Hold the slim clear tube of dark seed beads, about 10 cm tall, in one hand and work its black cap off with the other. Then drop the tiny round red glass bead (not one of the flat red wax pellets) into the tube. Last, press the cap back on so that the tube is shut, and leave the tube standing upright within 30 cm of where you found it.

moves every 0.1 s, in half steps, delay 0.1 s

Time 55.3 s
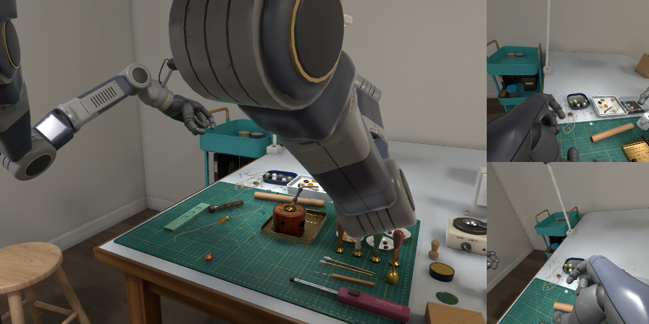C516 R528549470430567526536501593032t515514624i515579625m506543574r490540566l479539560e542544360 L476549489562575477465500406032t516485608i515421609m507456574r490460566l478461560e388545422

hold
hold
hold
hold
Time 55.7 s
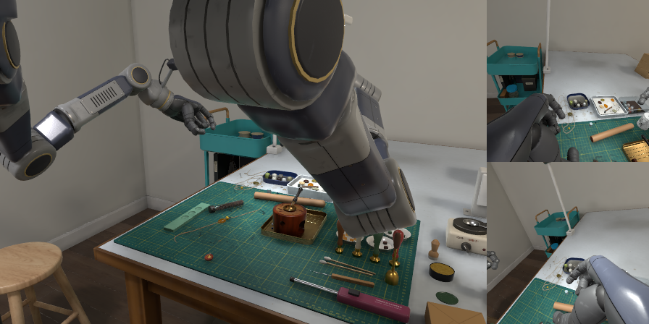C516 R528549470430567526536501593032t515514624i515579625m506543574r490540566l479539560e542544360 L476549489562575477465500406032t516485608i515421609m507456574r490460566l478461560e388545422

hold
hold
hold
hold
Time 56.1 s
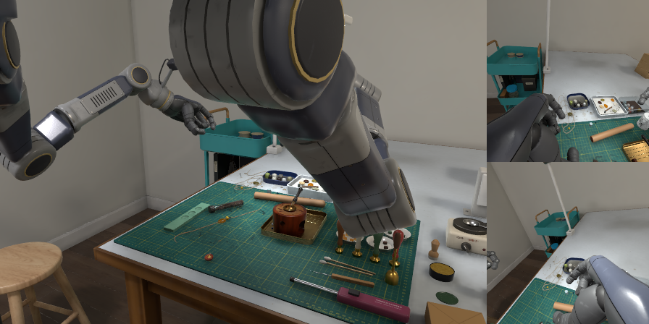C516 R528549470430567526536501593032t515514624i515579625m506543574r490540566l479539560e542544360 L476549489562575477465500406032t516485608i515421609m507456574r490460566l478461560e388545422

hold
hold
hold
hold
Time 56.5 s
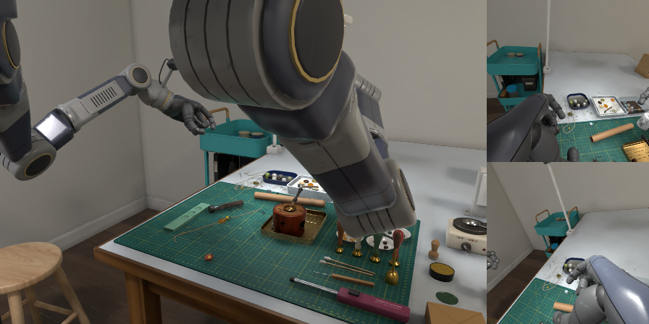C516 R528549470430567526536501593032t515514624i515579625m506543574r490540566l479539560e542544360 L476549489562575477465500406032t516485608i515421609m507456574r490460566l478461560e388545422

hold
hold
hold
hold
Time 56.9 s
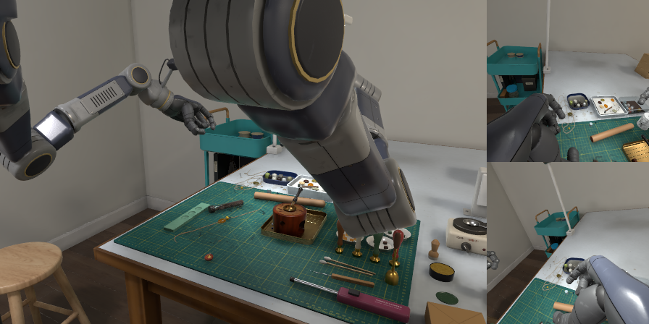C516 R528549470430567526536501593032t515514624i515579625m506543574r490540566l479539560e542544360 L476549489562575477465500406032t516485608i515421609m507456574r490460566l478461560e388545422

R495500497501498496500t500506500i500492500
R489504497501494489500i500490500
R479508498502490480500i500495500
R472512498505488474500t500504500i500496500
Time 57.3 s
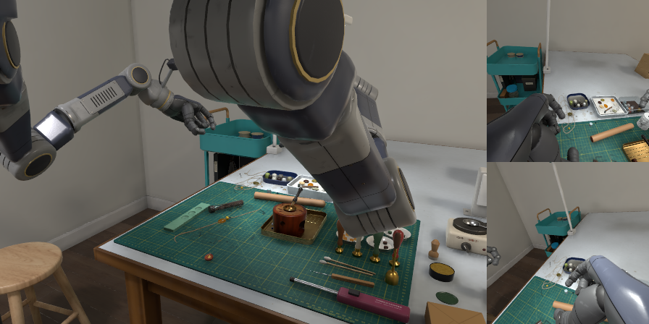C516 R526550470433570524533499594023t515519624i515571625m506543574r490540566l479539560e542544360 L476549489562575477465500406032t516485608i515421609m507456574r490460566l478461560e388545422

R468514497505486469500t500503500
R466516498505484467500t500504500
R466516498503484468500t500501500i500497500
R466516498503486470500t501506499i501493499m500500499r500500499l500500499
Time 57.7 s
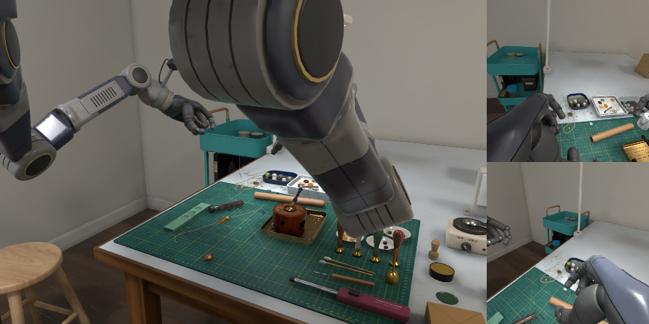C516 R519555470451585519519489598018t515523624i515569626m506543574r490540566l479539560e541544361 L476549489562575477465500406032t516485608i515421609m507456574r490460566l478461560e388545422

R466516498505486469500t500501500i500498500m500501500r500500501l501500500e502496506
R466516498505484469500t500501500i500502500m500500501
R468516497505484469500m500500501r500500501
R465516496505484469500
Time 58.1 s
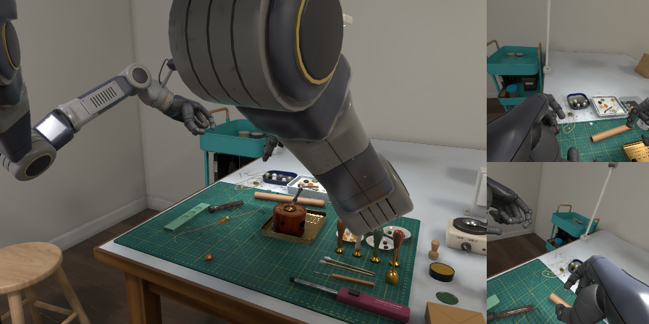C516 R513559470468593518506483598015t515525624i516567625m506543574r490540566l479539560e541543362 L476549489562575477465500406032t516485608i515421609m507456574r490460566l478461560e388545422

R465518496505486469500
R465518496505486467500
R465518496503484468500
R468518497503484470500
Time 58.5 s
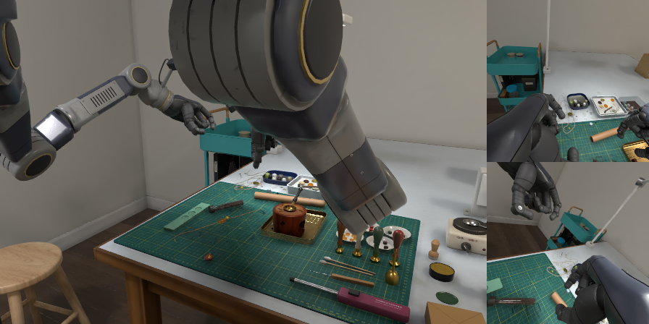C516 R506563469489598519490480598016t515525624i516568625m506543574r490540566l479539560e539543364 L476549489562575477465500406032t516485608i515421609m507456574r490460566l478461560e388545422

R466518498505484469500
R465518496505486469500
R465518496505486469500
R467518495505484469500
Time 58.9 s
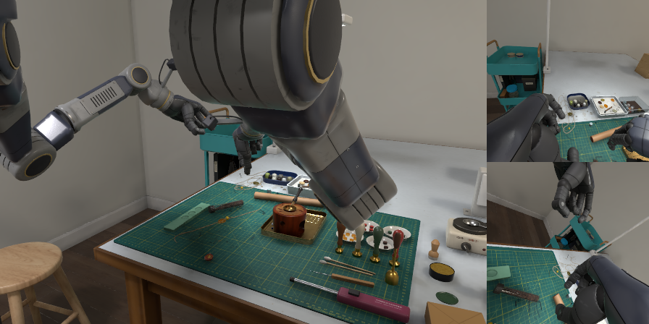C516 R499568469513597522472482594016t515525624i516568625m506543574r490540566l479539560e536543367 L476549489562575477465500406032t516485608i515421609m507456574r490460566l478461560e388545422

R467518495505484469500
R467520495503486468500
R465520496503486468500
R467520495505484469500
